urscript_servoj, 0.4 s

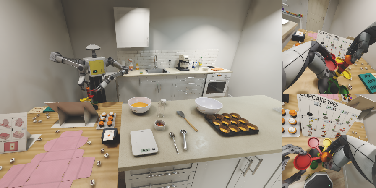R joints 104 71 -106 114 96 -73 126, 612 -280 283, -18 42 -89, 36 -81 -45, 34, tips 14 25 134, 26 75 136, 7 75 135, -11 47 60. L joints 72 29 -75 92 66 -22 79, 651 -196 252, -35 -74 -57, -90 43 -1, 48, tips 13 -17 134, 26 -79 135, 7 -83 135, -11 -47 60. Torso joints 772. Base. Camera 2029 -485 779, -75 51 -41, 57 82 -1
servoj([1.8209, 1.2331, -1.8487, 1.9922, 1.6794, -1.2806, 2.1990]) # right
rq_move(173) # right
set_thumb([0.014, 0.025, 0.134]) # right
set_index([0.026, 0.075, 0.136]) # right
set_middle([0.007, 0.075, 0.135]) # right
set_ring([-0.011, 0.047, 0.060]) # right
servoj([1.2628, 0.4993, -1.3134, 1.6076, 1.1493, -0.3819, 1.3735]) # left
rq_move(137) # left
set_thumb([0.013, -0.017, 0.134]) # left
set_index([0.026, -0.079, 0.135]) # left
set_middle([0.007, -0.083, 0.135]) # left
set_ring([-0.011, -0.047, 0.060]) # left
set_torso([0.772])
set_base([0.000, 0.000, 0.0000])

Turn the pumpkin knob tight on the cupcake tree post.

servoj([1.8564, 1.2001, -1.8765, 1.9898, 1.7915, -1.3402, 2.7875]) # right
rq_move(210) # right
set_thumb([0.014, 0.036, 0.132]) # right
set_index([0.025, 0.068, 0.134]) # right
set_middle([0.007, 0.071, 0.134]) # right
servoj([1.2669, 0.4975, -1.3163, 1.6046, 1.1584, -0.3830, 1.3704]) # left
rq_move(173) # left
set_thumb([0.010, -0.028, 0.132]) # left
set_index([0.026, -0.077, 0.134]) # left
set_middle([0.008, -0.074, 0.133]) # left
set_ring([-0.011, -0.046, 0.061]) # left
set_base([0.000, 0.000, 0.0003])
